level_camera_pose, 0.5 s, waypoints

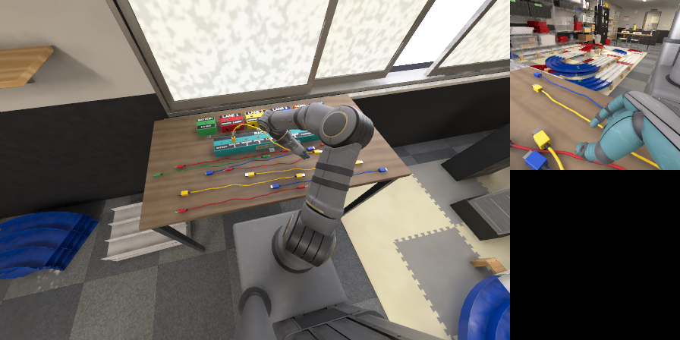R 214 574 446, 61 75 26, 39 -1 -92, 15, tips 12 20 105, 12 59 105, 5 37 62. Base. Camera 626, 0 85 53, 100 0 0
R554643361561575526539499408015t500500500i500500500m500500500 B500500500

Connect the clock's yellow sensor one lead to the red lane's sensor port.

R556645368563569536550500413015t500501500
